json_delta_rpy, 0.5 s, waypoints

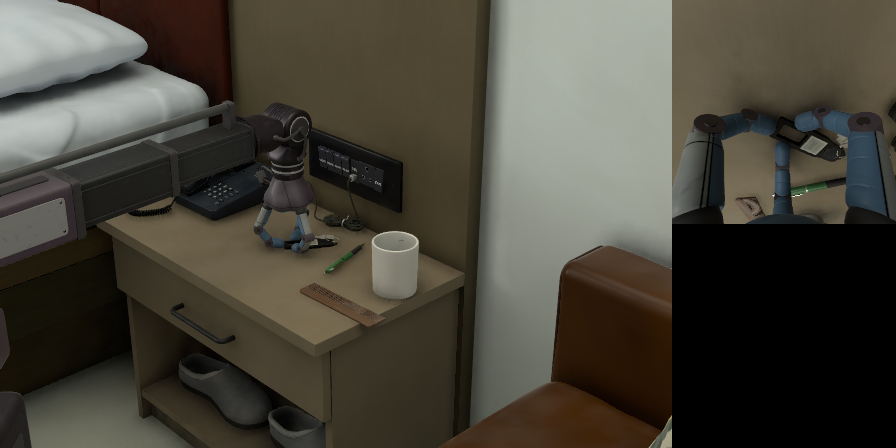R 612 -506 497, 0 0 -100, 16 -99 0, 27, tips 0 -19 130, 21 10 131, -21 10 131. Camera -1244 -699 1431, 90 5 -43, 5 -100 -1

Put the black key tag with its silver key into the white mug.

{"arm": {"position": {"x": 0.5, "y": 2.5, "z": 13.5}, "rotation": {"roll": 0.2, "pitch": 0.1, "yaw": 0.1}, "grip": 0.08, "index": {"index_x": -8.9, "index_y": -2.7, "index_z": -3.4}, "middle": {"middle_x": 9.0, "middle_y": -2.7, "middle_z": -3.4}}}
